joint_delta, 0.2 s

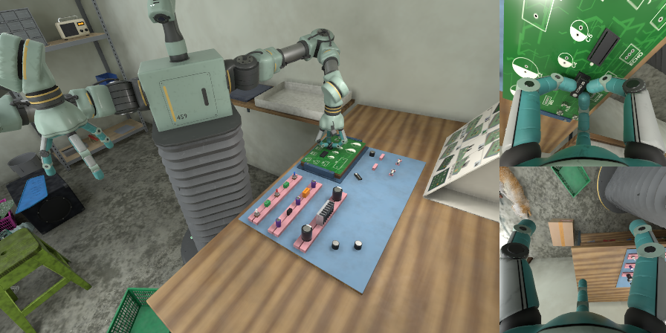R joints 111 58 -75 122 -119 144 103, 354 -281 318, 0 0 -100, 0 100 0, 142, tips 0 -82 147, 71 41 147, -71 41 147. L joints 73 110 -96 132 -125 85 -88, 190 496 47, -3 1 -100, 5 -100 -1, 15, tips 0 15 131, 16 -9 132, -11 -4 130. Torso joints 335. Base. Camera 955 -1 624, -79 16 -59, 28 95 -12

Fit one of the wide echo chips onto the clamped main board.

L499498494497498493503486t500496497i491507494m506499497 B500500500
